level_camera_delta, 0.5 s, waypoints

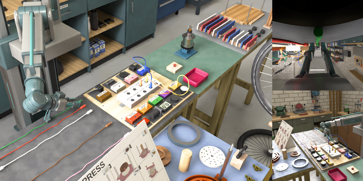R -242 942 1047, 57 53 62, -74 1 67, 20. Camera 960, 3 63 77, 100 -5 0

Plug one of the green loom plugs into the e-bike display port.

R499500500500500500480
